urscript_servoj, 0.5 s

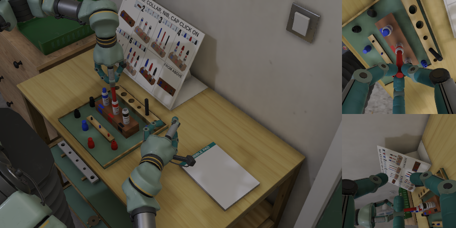R joints 21 60 -36 133 21 -35 -92, 517 -190 205, 84 52 -16, -38 35 -85, 39, tips 0 -28 146, 24 14 147, -24 14 147. L joints 95 23 -88 92 -124 114 30, 520 85 193, 0 0 -100, 100 -1 0, 8, tips 0 13 146, 9 -5 146, -10 -6 146. Torso joints 360. Base. Camera -2 -765 1065, 47 51 -72, 74 -67 1
servoj([0.3691, 1.0394, -0.6248, 2.3156, 0.3640, -0.6099, -1.6035]) # right
rq_move(184) # right
set_thumb([0.000, -0.028, 0.146]) # right
set_index([0.024, 0.014, 0.147]) # right
set_middle([-0.024, 0.014, 0.147]) # right
servoj([1.6522, 0.4053, -1.5414, 1.5998, -2.1566, 1.9957, 0.5250]) # left
rq_move(241) # left
set_thumb([0.000, 0.013, 0.146]) # left
set_index([0.009, -0.005, 0.146]) # left
set_middle([-0.010, -0.006, 0.146]) # left
set_torso([0.360])
set_base([0.000, 0.000, 0.0000])

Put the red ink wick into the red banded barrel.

servoj([1.5262, 0.4085, -1.5694, 1.6082, -2.2210, 1.8891, 0.5821]) # left
rq_move(255) # left
set_thumb([0.000, 0.006, 0.142]) # left
set_index([0.000, 0.000, 0.140]) # left
set_middle([-0.001, 0.001, 0.141]) # left
set_base([0.000, 0.000, 0.0002])
